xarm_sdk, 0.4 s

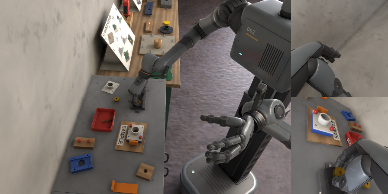R 461 -341 948, 0 1 -100, 96 29 1, 20, tips 15 28 123, 25 64 124, 6 67 124, -14 43 56. L 552 189 1357, 83 -55 -7, -55 -82 -13, 96, tips 17 13 122, 29 -106 123, 6 -107 125, -18 -107 121. Base. Camera 902 435 1890, -37 -59 -71, -86 52 1
right.set_servo_cartesian([460.8, -340.7, 948.1, 179.6, -0.3, 106.6])
right.set_gripper_position(181)
right.move_thumb(14.6, 28.5, 123.0)
right.move_index(25.0, 63.6, 124.4)
right.move_middle(5.6, 67.2, 124.4)
right.move_ring(-13.6, 42.9, 56.4)
left.set_servo_cartesian([552.2, 189.2, 1357.4, -117.2, -81.4, -96.5])
left.set_gripper_position(850)
left.move_thumb(16.8, 12.6, 122.0)
left.move_index(29.1, -106.0, 123.5)
left.move_middle(5.6, -106.9, 124.6)
left.move_ring(-18.0, -107.0, 121.0)
base.move(0.0, 0.0, 0.0)

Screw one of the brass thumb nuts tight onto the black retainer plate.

right.set_servo_cartesian([460.3, -341.2, 950.2, 179.8, -0.3, 106.1])
right.set_gripper_position(229)
right.move_thumb(14.2, 25.6, 123.2)
right.move_index(25.1, 67.0, 124.6)
right.move_middle(5.6, 70.8, 124.6)
right.move_ring(-13.5, 43.0, 56.3)
left.set_servo_cartesian([552.7, 189.1, 1357.2, -117.3, -81.4, -96.4])
